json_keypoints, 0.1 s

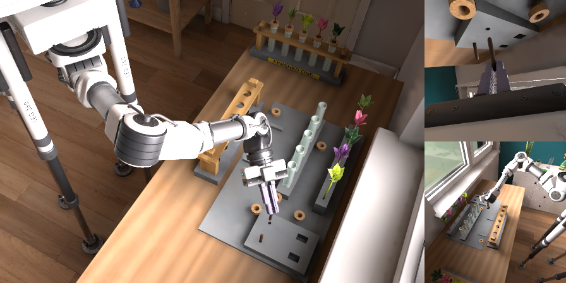R 763 220 883, 76 -29 -58, 35 94 0, 7. Base. Camera 1083 -234 1880, -47 37 -80, 60 80 1
{"arm": {"points": [671.6, 254.6, 952.2, 758.7, 207.9, 882.9, 768.0, 232.8, 883.0]}, "base": [0.0, 0.0, 0.000]}

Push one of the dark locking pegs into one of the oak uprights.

{"arm": {"points": [663.3, 264.4, 972.8, 744.8, 216.1, 898.6, 753.2, 234.2, 898.6]}, "base": [-0.1, 0.0, 0.000]}
